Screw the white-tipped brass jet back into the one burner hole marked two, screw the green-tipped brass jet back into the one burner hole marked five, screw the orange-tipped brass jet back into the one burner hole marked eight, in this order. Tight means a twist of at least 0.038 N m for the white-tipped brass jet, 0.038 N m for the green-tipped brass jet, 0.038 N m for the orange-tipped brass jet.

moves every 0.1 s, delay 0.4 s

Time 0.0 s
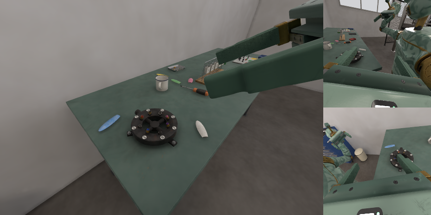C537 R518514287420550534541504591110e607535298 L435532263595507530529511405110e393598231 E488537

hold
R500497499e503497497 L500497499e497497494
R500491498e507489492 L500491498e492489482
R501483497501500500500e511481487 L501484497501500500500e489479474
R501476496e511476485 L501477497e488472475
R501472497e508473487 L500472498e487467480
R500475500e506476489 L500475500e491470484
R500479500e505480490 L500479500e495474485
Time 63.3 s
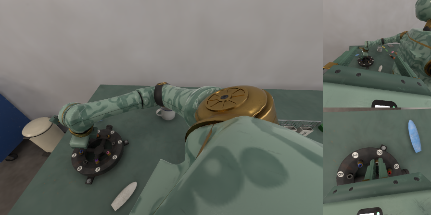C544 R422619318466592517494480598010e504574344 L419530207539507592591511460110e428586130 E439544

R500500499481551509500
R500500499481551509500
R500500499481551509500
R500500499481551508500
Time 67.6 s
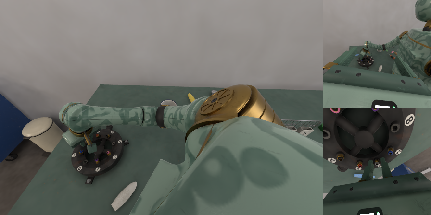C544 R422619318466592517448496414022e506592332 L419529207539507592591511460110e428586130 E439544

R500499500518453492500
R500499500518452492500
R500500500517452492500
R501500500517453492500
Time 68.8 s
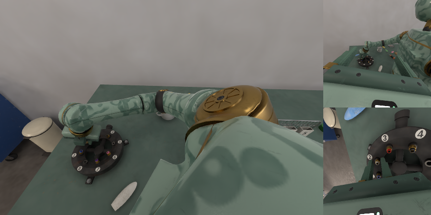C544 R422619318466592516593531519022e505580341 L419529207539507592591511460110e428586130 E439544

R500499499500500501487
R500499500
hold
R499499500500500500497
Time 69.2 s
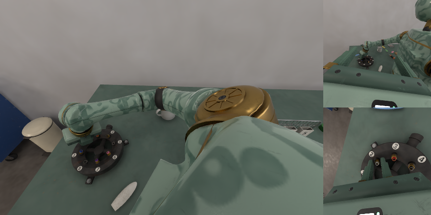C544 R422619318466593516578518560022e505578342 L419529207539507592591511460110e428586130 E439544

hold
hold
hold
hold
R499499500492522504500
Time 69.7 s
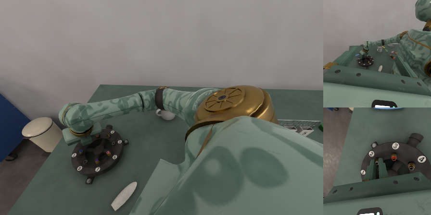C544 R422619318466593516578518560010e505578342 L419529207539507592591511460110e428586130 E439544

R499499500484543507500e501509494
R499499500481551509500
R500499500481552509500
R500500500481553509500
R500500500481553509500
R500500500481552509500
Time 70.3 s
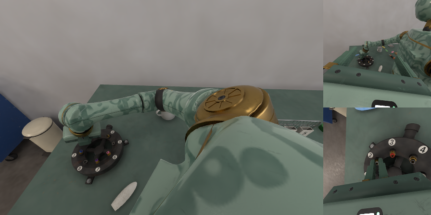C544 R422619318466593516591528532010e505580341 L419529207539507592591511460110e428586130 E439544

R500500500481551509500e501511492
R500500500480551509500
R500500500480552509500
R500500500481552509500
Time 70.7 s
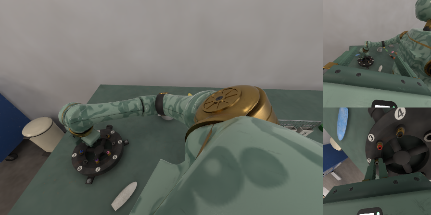C544 R422620318466593517579538452010e506583339 L419529207539507592591511460110e428586130 E439544

R500500500481552508500
R500500500481552509500e500512489
R500500500481551509500
R500500500480551509500
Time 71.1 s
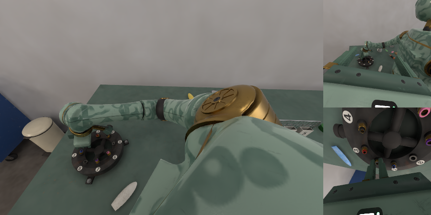C544 R422619318465592516516523404010e506587336 L419529207539507592591511460110e428586130 E439544

R500500500481550509500
R500500499485540507500
R500500499489530505500
R500500499491525504500
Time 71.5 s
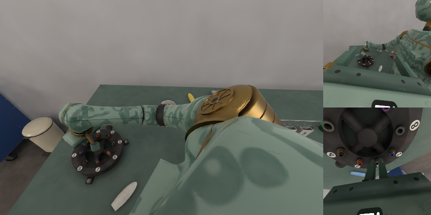C544 R422619318466592517443494418010e506592332 L419529207539507592591511460110e428586130 E439544

R500500499491523504500
R500500499491523504500e500509490
R500500499491524504500
R500500499491524504500
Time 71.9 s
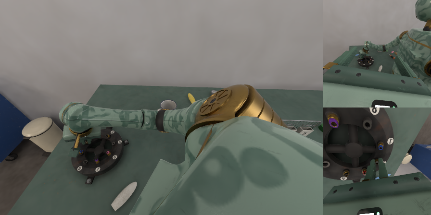C544 R422619318466593516409472469010e506595328 L419529207539507592591511460110e428586130 E439544

R500500500492522504500
R500500500495514503500
hold
hold
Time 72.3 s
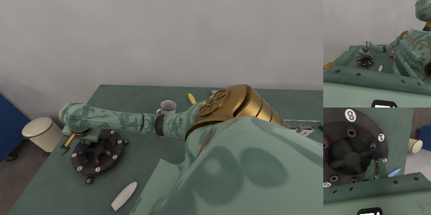C544 R422619318466593516407465506010e505598324 L419529207539507592591511460110e428586130 E439544

R500500500500500500511
hold
hold
hold
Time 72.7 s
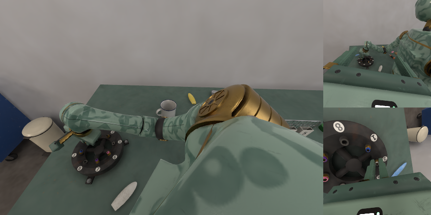C544 R422619318466592516412462528011e505600322 L419529207539507592591511460110e428586130 E439544

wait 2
R503493504
R506485510502499499500
R511477521508496496500
R517472531515493492495
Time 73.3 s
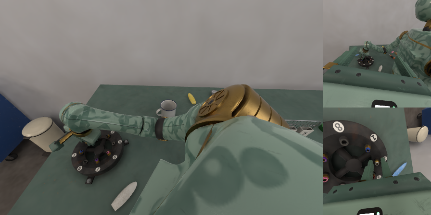C544 R422619318466592516412462528022e505600322 L419529207539507592591511460110e428586130 E439544

R523471538519491488500
R527472542520490486500e508466537
R530474544521489485500e516454546
R533477545521490485500e521449545
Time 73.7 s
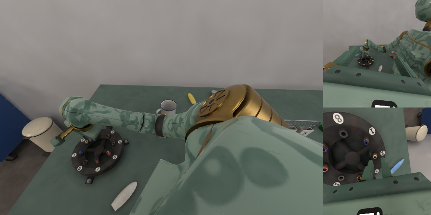C544 R424614322467592520410463524022e505597325 L419529207539507592591511460110e428586130 E439544

R535479545519491484500e524451538
R536481544518491482500e526454530
R538482543518491481500e527458523
R540484542518492481500e529463517
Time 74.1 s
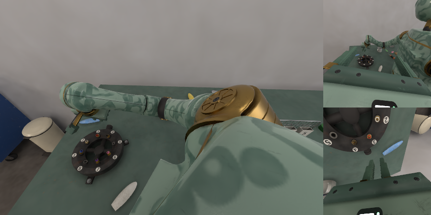C544 R435602339479588543403477501017e508584339 L419529207539507592591511460110e428586130 E439544

R541486541516493480500e531468513
R543487540515493479500e532478508
R544488538514493478500
R545489536513494478500
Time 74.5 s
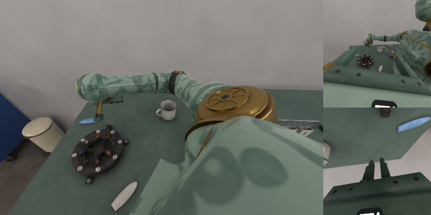C544 R450594358493576565401504484017e520564353 L419529207539507592591511460110e428586130 E439544

R547491535511495477500
R549493533509495475500
R550494531506496474500
R551495529504496474500
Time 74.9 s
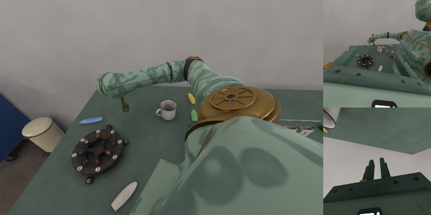C544 R468588375505559580410538478017e534554356 L419529207539507592591511460110e428586130 E439544

R552497527500496474500
R553499524496497475500
R555501521492497476500
R556502519489497476500
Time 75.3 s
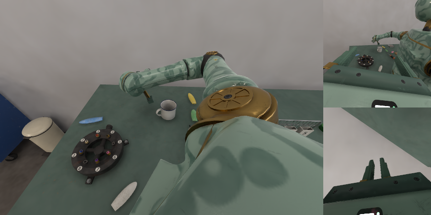C544 R489585390518544588432570479017e550550355 L419529207539507592591511460110e428586130 E439544

R556504516486496478500
R556506514484496480500
R557507510482495481500
R557509507481495482500
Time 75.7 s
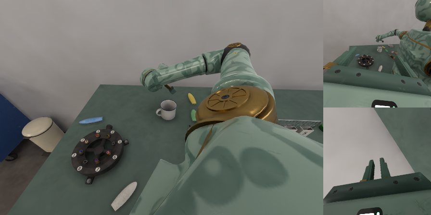C544 R511585400529539587463589472017e565541351 L419529207539507592591511460110e428586130 E439544

R556511505480494484500
R556513502478493485500
R556515499477493487500e515481481
R555516497478492488500e513486483
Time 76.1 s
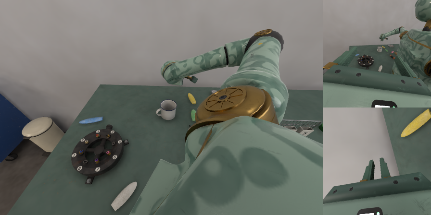C544 R536588407537548579493587450017e578530342 L419529207539507592591511460110e428586130 E439544

R554518494478491489500e509488486
R553520491477490489500e505489490
R552523489477490490500e503492494
R550525487477489491500e501496497
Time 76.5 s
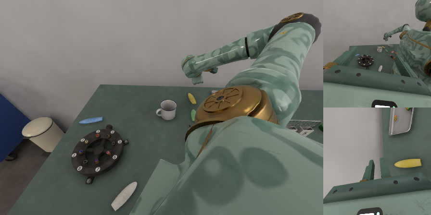C544 R560594408543562565517565426017e585521334 L419529207539507592591511460110e428586130 E439544

R544526485478489492500
R536525485481490493500
R525522488485492495500
R515517491490495497500
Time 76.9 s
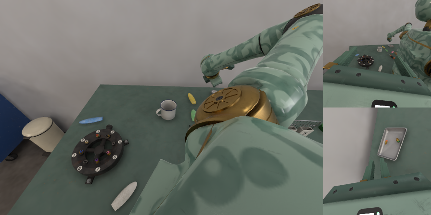C544 R584603404547574548536534413017e588517330 L419529207539507592591511460110e428586130 E439544

R507509495495497499500
hold
hold
hold
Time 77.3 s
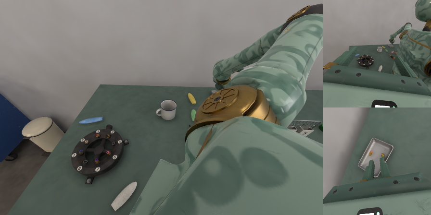C544 R599614398549581533551505414017e587517331 L419529207539507592591511460110e428586130 E439544

R505504502
R509508504
R513513506500499500500
R514515507500498500500
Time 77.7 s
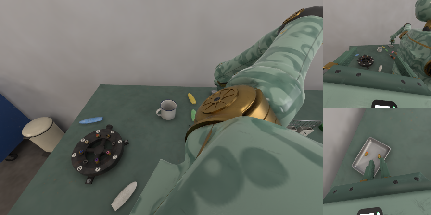C544 R601616397548582530553500415017e586518332 L419529207539507592591511460110e428586130 E439544

R512516505
R509516503500499500500
R505515502
R502513501
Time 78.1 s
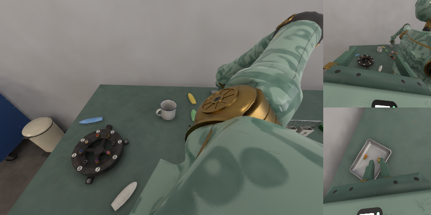C544 R605621399548582531554500416017e586520333 L419529207539507592591511460110e428586130 E439544

R501510500
R501506499
R500503499
hold
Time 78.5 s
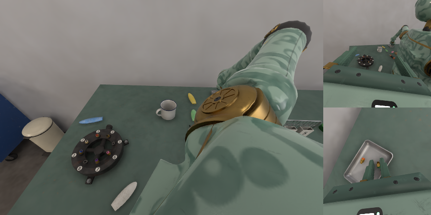C544 R608628400548582531555500416017e584525337 L419529207539507592591511460110e428586130 E439544

R500500500
R500500500500500500483
hold
hold
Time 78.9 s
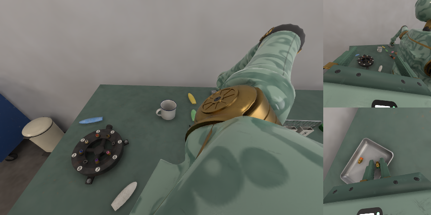C544 R609630400548582531555500416017e583527338 L419529207539507592591511460110e428586130 E439544

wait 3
R500496500
R500493500
R500490501e506496494
R501489502
R502493503
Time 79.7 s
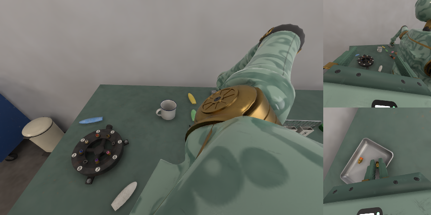C544 R609630400548582531555500416011e583527338 L419529207539507592591511460110e428586130 E439544

R501498505
R501500506
R501501506
R502505504
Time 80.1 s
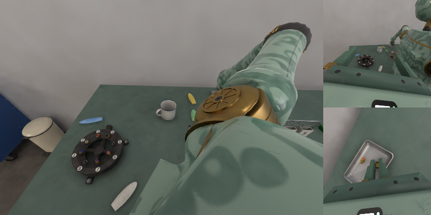C544 R609627401548582531555500416011e584526336 L419529207539507592591511460110e428586130 E439544

R501509503
R500509501
R500507500
hold
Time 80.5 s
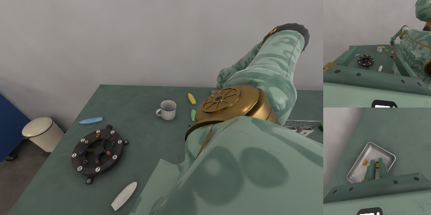C544 R609626403548582531555500416011e584527337 L419529207539507592591511460110e428586130 E439544

R500501500500500500510
R500500500500500500506
hold
hold
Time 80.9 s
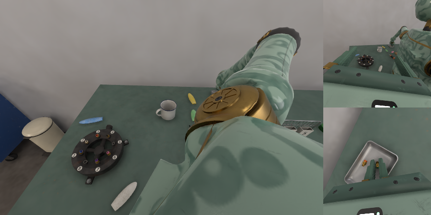C544 R609630404548582531555500416011e582529339 L419529207539507592591511460110e428586130 E439544

hold
hold
R494484495501500499500
R487469490502500497500
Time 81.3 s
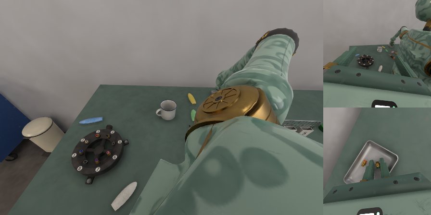C544 R609630404548582531555500416017e582529339 L419529207539507592591511460110e428586130 E439544

R482468486503500495500
R480477485503500494500
R487488491502500496500
R496496497
hold
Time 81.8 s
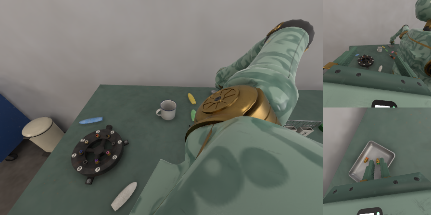C544 R606622401550580533555500416017e584524336 L419529207539507592591511460110e428586130 E439544

hold
R504503503e501504500
R508507506e500509503
R511511508501501500500
